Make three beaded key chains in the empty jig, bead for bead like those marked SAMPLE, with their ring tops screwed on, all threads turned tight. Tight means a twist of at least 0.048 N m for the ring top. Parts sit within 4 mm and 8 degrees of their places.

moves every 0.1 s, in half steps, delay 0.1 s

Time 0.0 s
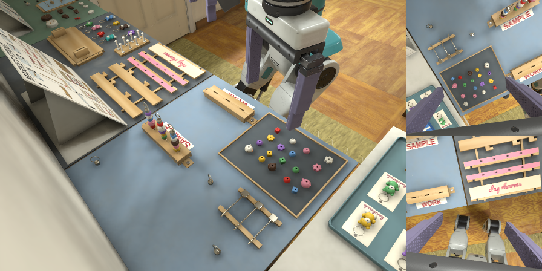C550 R494589439500600500463500593128e471538508 L525588338500600500463500593128e597525360

hold
R500494500 L500494500
R500480500e500482500 L500480500e500482500
R500466500e500464500 L500464500e500464500
R500462500e500458500 L500460500e500458500
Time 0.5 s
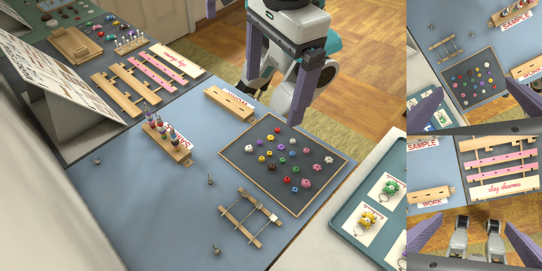C550 R494584439500600500463500593128e471534508 L525583338500600500463500593128e597521360

R500468500e498466500 L500468500e500464500
R500480500e498480500 L500482500e500478500
Le500494500
hold
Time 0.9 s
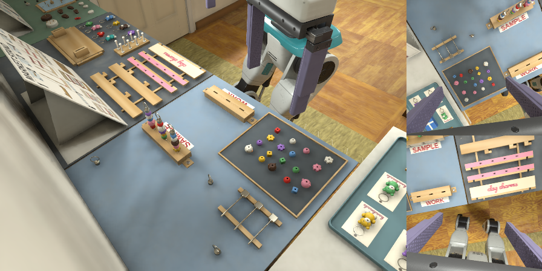C550 R494580439500600500463500593128e471529508 L525579338500600500463500593128e597516360

hold
hold
hold
B495500497
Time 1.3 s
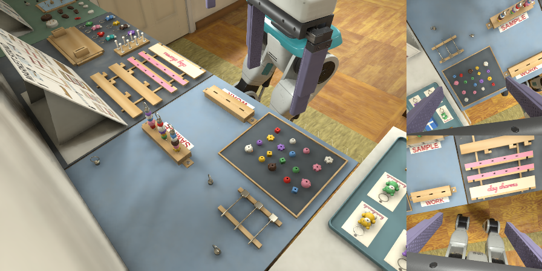C550 R494580439500600500463500593128e471529508 L525579338500600500463500593128e597516360

B482500490
B466501481
L505496503 B456501476
B456501476
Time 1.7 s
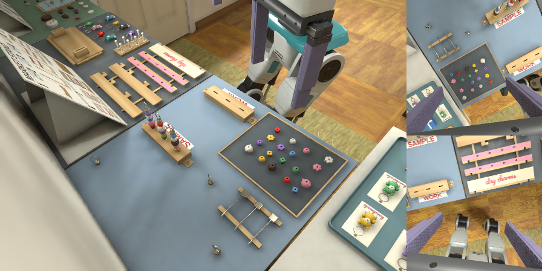C550 R501580445500600500467500594128e479529514 L529579343500600500466500594128e600516362

L498500500 B465500481
L498502498 B481500489
hold
L495504497
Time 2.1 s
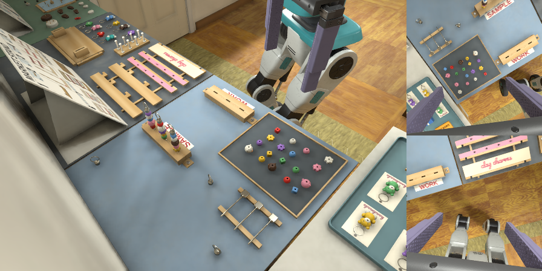C550 R512580454500600500471500596128e495529525 L534578350499600500471500596128e607516366

hold
hold
hold
hold
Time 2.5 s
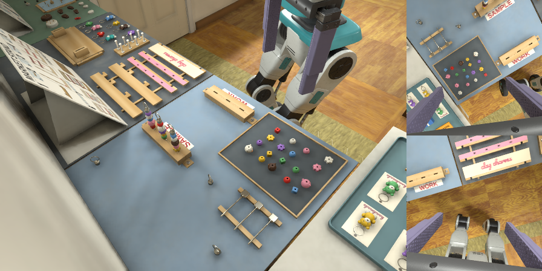C550 R511580453500600500471500596128e494529524 L533579350500600500471500596128e607516366

hold
L502500500
L505502497500496500500
L512506489500492500500
L521510483502488502500
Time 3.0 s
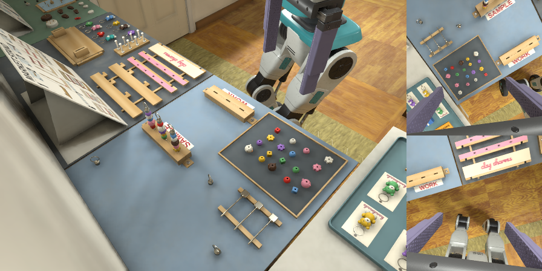C550 R511580453500600500471500596128e494529524 L534579350500600500470500595128e607516366

L528516479502484502500
L533524476504480501500
L536532477506476501500
L534540480506474501500
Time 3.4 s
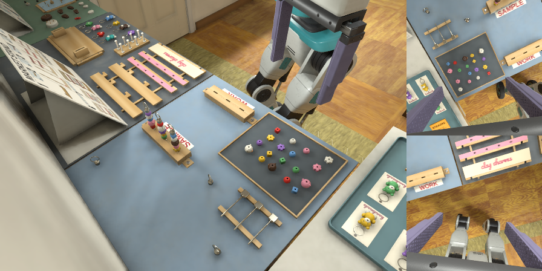C550 R511580453500600500471500596128e494529524 L540583345498600502459497591128e613522364

L532548487508476500500
L525556494510476498500
L515564503510476498500e512564491
L501566514510480498500e502576489
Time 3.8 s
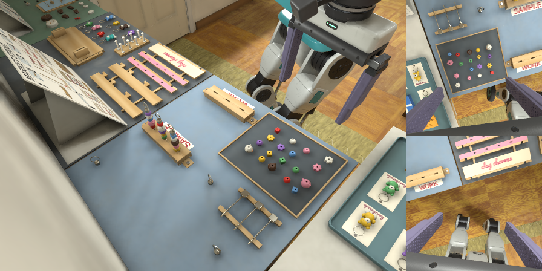C550 R511580453500600500471500596128e494529524 L546593342497600509442491581128e619535361

L485566526509484496500e487580489
L473564535509488496500e473576490
L458558542507492496500e459574493
L445548547503494495500e448566496
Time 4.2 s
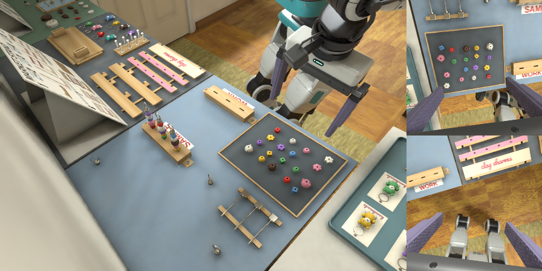C550 R511580453500600500471500596128e494529524 L544608347498599516432487572128e616552359

L436536552501498496500e436556498
L431526555499500496500e433544501
L429516555496502499500e429534504
L430504551492504500500e430522506
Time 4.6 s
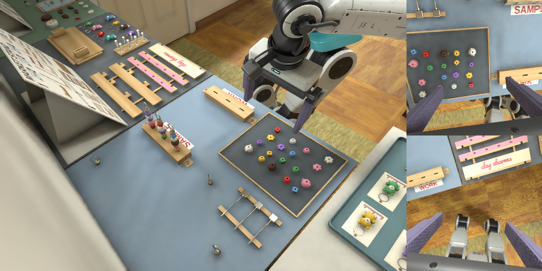C550 R511580453500600500471500596128e494529524 L530616358501599517429488570128e602565359

L433496548490506500500e432510507
L438490543488506501500e436504508
L445486537488504503500e443500509
L454484531488504503500e453496509
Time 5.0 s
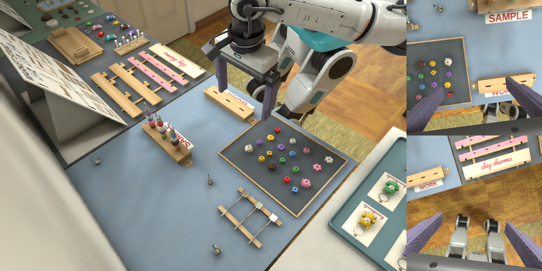C550 R511580453500600500471500596128e494529524 L515616369502600509432494573128e587568360

L463484525488504503500e461496509
L471488519492502502500e471494507
L482492512494502501500e482494504
L491496506
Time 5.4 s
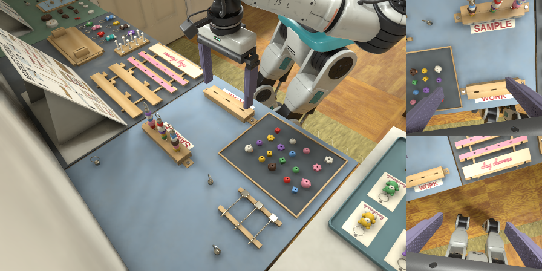C550 R511580453500600500471500596128e494529524 L507613375501600501434500575128e577567362

hold
hold
L501506477498500502460
L503514450497500505460
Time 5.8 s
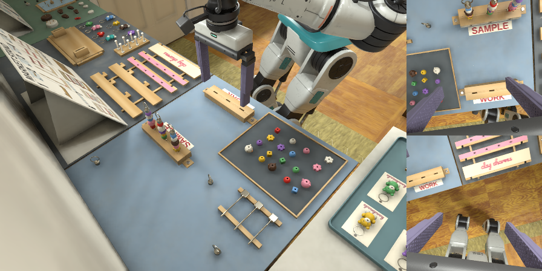C550 R511580453500600500471500596128e494529524 L506612376500600500434501575128e576566363

L504526419495500507460
L503532397492500510500
L502536385491500512500
L503536380489500513460
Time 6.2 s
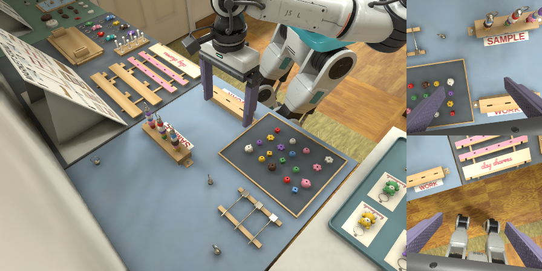C550 R511580453500600500471500596128e494529524 L506617359495600496434500575111e583566361

L505536378489500513460
L503536378491500512460
L503536380489498513466
L503534388488498511500
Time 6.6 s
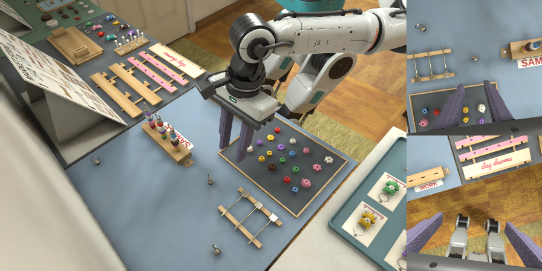C550 R511580453500600500471500596128e494529524 L507625333487599490435499576031e588567360

L503524413492500508500
L500516445493500506500
L498506474
L498502492e500494498
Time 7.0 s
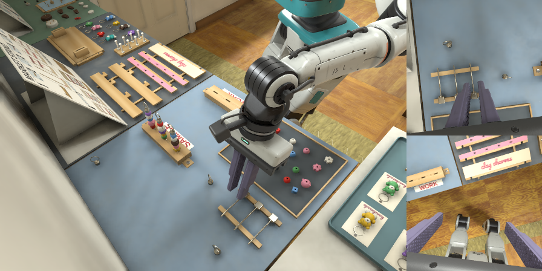C550 R511580453500600500471500596128e494529524 L508631314481597484434499575016e587568360

hold
hold
L495516497
L490532494
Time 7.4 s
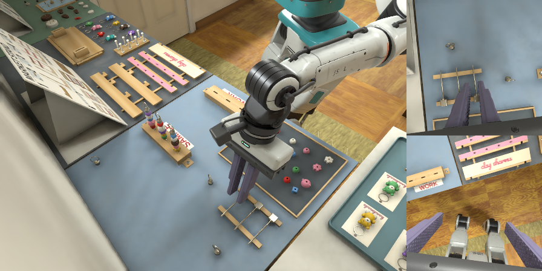C550 R511580453500600500471500596128e494529524 L508631313481597483434500575016e587567360

L491536496
L495530495
L495524497
L495520497
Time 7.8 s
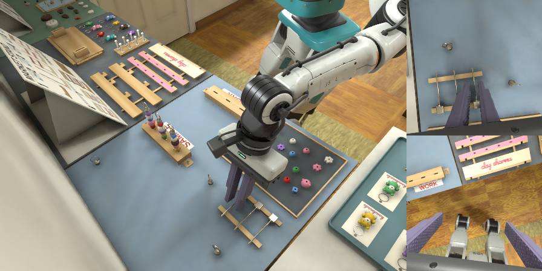C550 R511580453500600500471500596128e494529524 L506638312481597483434500575016e584570361

hold
L500504500
L500500500
L500500500500500500484
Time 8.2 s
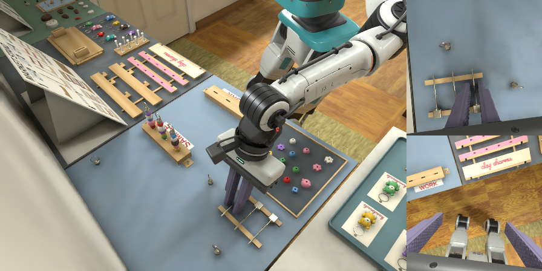C550 R511580453500600500471500596128e494529524 L505641311480597483434500575016e582571362

hold
hold
hold
hold
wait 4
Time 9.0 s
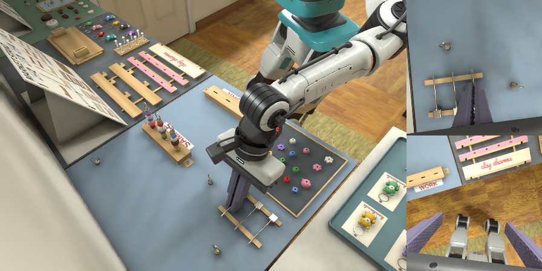C550 R511580453500600500471500596128e494529524 L505641311480597483434500575002e582571362

hold
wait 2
L500476502
L500454508498500502500
L496452528492500510500
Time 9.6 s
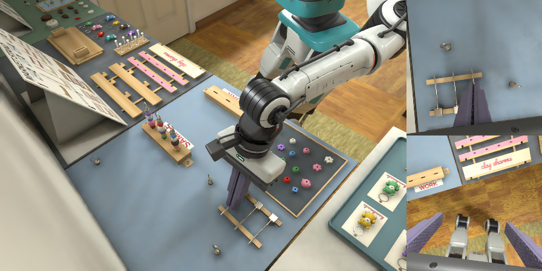C550 R511580453500600500471500596128e494529524 L505636312480596483434500575001e584569361

L493462551485500516500
L493466567482500521500
L493468584479500523500
L492472598476502528500
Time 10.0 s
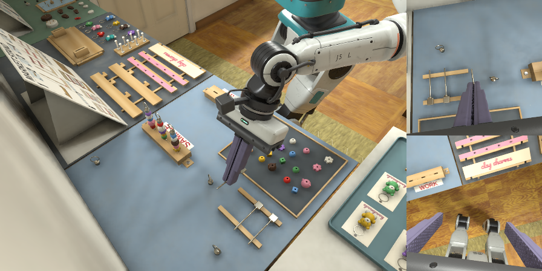C550 R511580453500600500471500596128e494529524 L504629323468590471434501575001e597566359

L490474609474502531500
L490476615473502533500
L490480615471502533500
L488482609471502535500
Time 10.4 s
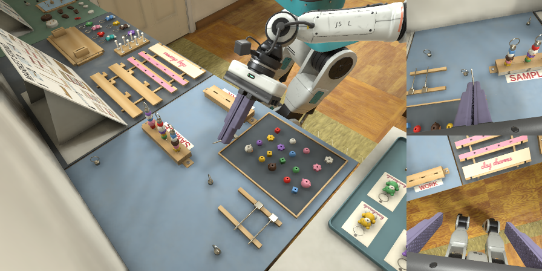C550 R511580453500600500471500596128e494529524 L502623347448572454434501575001e608562359

L487484595471500535500e475552508
L490486582471500535500
L491488578469500536500
L493492577469500536500
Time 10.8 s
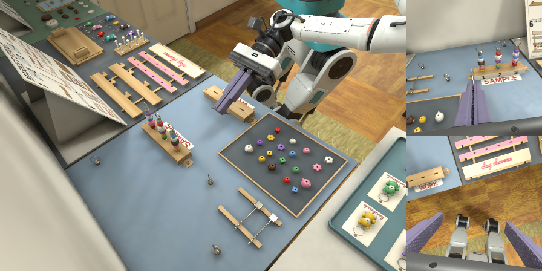C550 R511580453500600500471500596128e494529524 L500620368432544441434501576001e604573361

L493494577467500536500
L495496577467500536500
L496498581469500536500
L498498580469500536500e463574564
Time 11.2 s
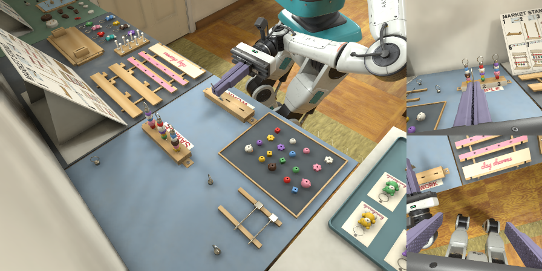C550 R511580453500600500471500596128e494529524 L499619388425506434434500575001e596599375

L499496576469502534500e462560560
L497496568472502531500e475556561
L499508549481500523500e496546554
L500516529490500510500e502528536
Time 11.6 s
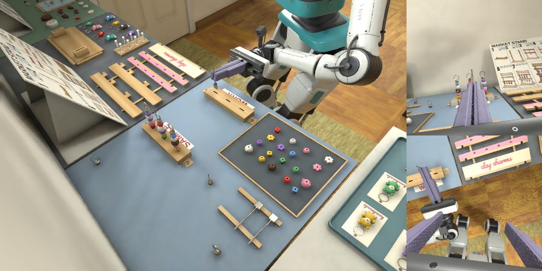C550 R511580453500600500471500596128e494529524 L499619401426478436434500575001e590609385

L501514512497502503500
hold
hold
hold
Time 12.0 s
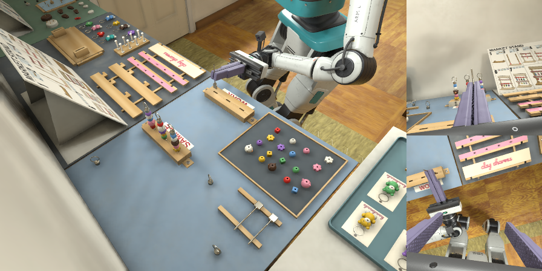C550 R511580453500600500471500596128e494529524 L499621404427474437435500576001e591613390

L500500500
hold
L500504500
L500508500500498500500
L500512500
L500512500
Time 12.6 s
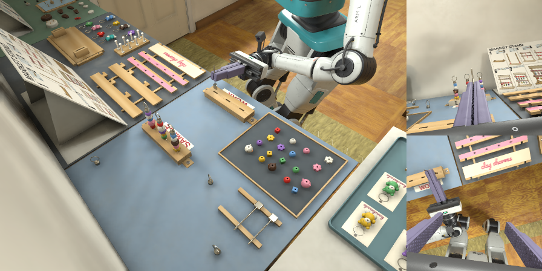C550 R511580453500600500471500596128e494529524 L499622404427474437434500575001e590613391

L500510500
L500510500
L500510500
L500510500
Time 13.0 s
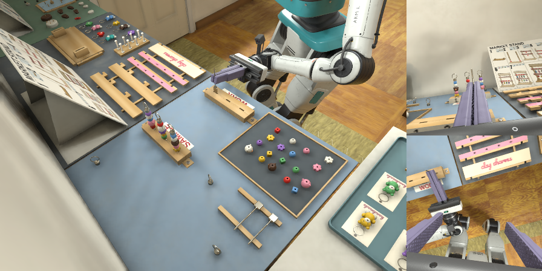C550 R511580453500600500471500596128e494529524 L499624404427474436434500575001e591614391

L500510500
L500512500
L500512500
L500510500
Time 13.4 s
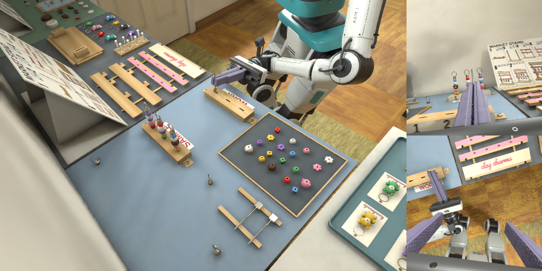C550 R511580453500600500471500596128e494529524 L499627404427474436434500575001e591614392

L500510500
L500510500
L500506500
hold
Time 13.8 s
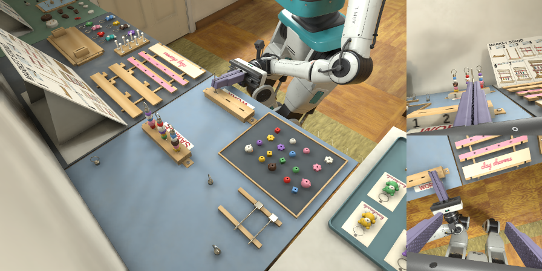C550 R511580453500600500471500596128e494529524 L499629404427474436434500575001e591615393

hold
L500504500502500498515
hold
hold
L500500500
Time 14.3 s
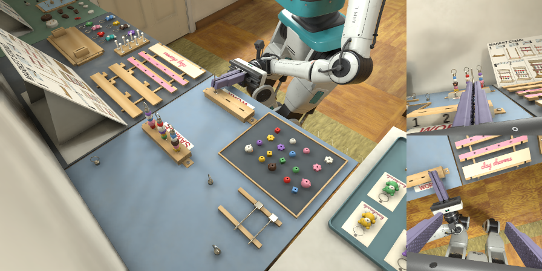C550 R511580453500600500471500596128e494529524 L499629404427475436434500575014e591615393

hold
hold
L502478502
L505450505e514494489
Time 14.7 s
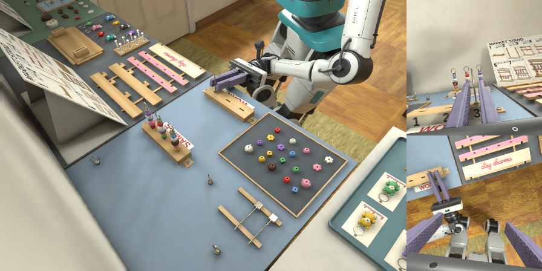C550 R511580453500600500471500596128e494529524 L499629404427475436434500575016e591615393

L511420504e523490482
L513404495502500500500
L510432465511498487500
L508472437522498472500
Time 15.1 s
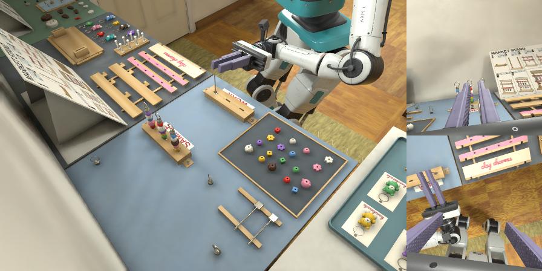C550 R511580453500600500471500596128e494529524 L502611401426481435434500575016e596610386

L506496421529500467500
L507504414531500466500e531424429
L507504414529500467500e527410430
L507504414529500467500e528400436
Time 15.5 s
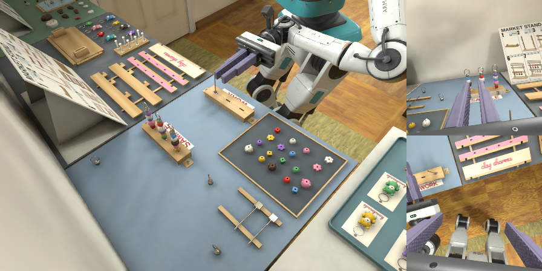C550 R511580453500600500471500596128e494529524 L503610385425511434434500575016e602599375

L509508416531500464500e532388441
L512512417531500464500
L514514417531498464500
L514518417533498464500
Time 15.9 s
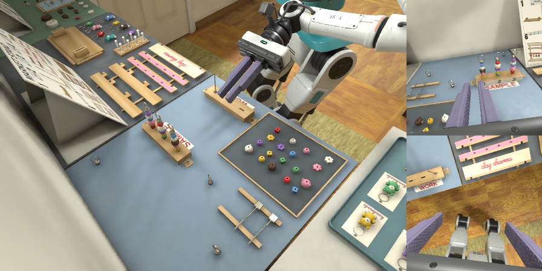C550 R511580453500600500471500596128e494529524 L505612366433544441434501575016e609575362

L514522411533500466500
L516524400531500466500
L516528392530498469500
L518534389528498469500
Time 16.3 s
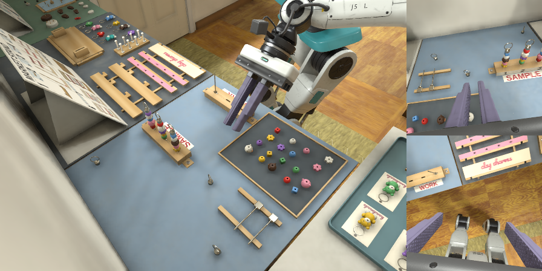C550 R511580453500600500471500596128e494529524 L508616345448572454434501575016e615556359

L518542389526500469500
L518544391526502469500
L516542402524500472500
L515538412521500477500
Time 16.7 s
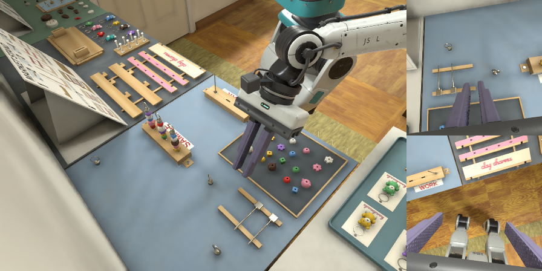C550 R511580453500600500471500596128e494529524 L511625320466590471434500575016e609562359

L512532427516500480500
L510524446511500483500
L509516467505500487500
L505508487
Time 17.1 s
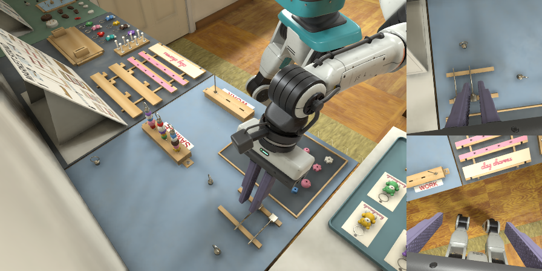C550 R511580453500600500471500596128e494529524 L514631306478596483434499575016e591570360

hold
hold
L502500498
hold
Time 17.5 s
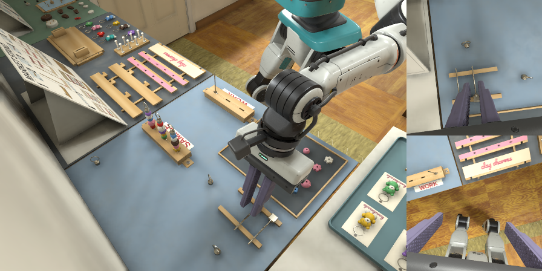C550 R511580453500600500471500596128e494529524 L514631305480596482434500575016e588571361

L500500500
L498510498
L495526497502500500500
L493534495
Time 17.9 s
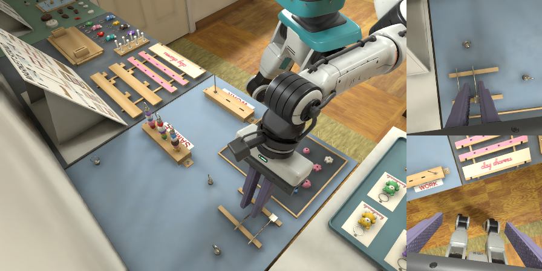C550 R511580453500600500471500596128e494529524 L514633305481597482434501575016e588571361

L492530494
L495526495
L495522497
L498518498
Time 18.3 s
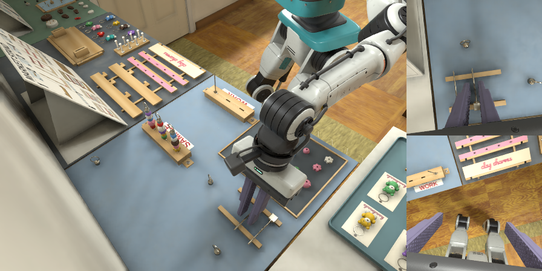C550 R511580453500600500471500596128e494529524 L512639304481597483434500575016e584573362

hold
hold
L500500500500500500484
hold
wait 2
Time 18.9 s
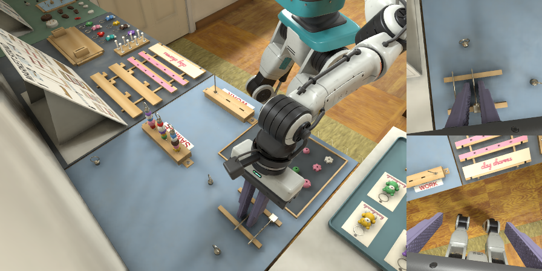C550 R511580453500600500471500596128e494529524 L512641304481597483434500575016e583574363

hold
hold
hold
hold
L500476502
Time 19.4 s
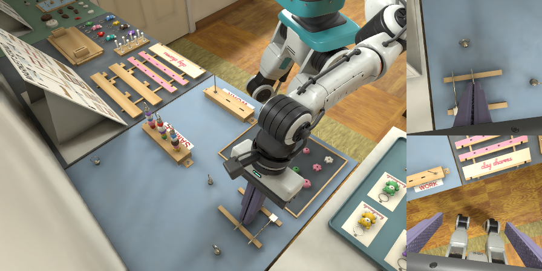C550 R511580453500600500471500596128e494529524 L512641304481597483434500575001e583574363

L499456506498500502500
L499454523494500508500
L496464546487500515500e587482484
L495466557484500518500
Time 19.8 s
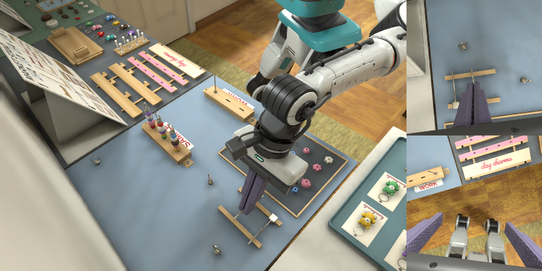C550 R511580453500600500471500596128e494529524 L512633307477595479434500575001e589572361

L496470571482500521500
L493472584479500525500
L494474598478500530500
L493476610475502533500
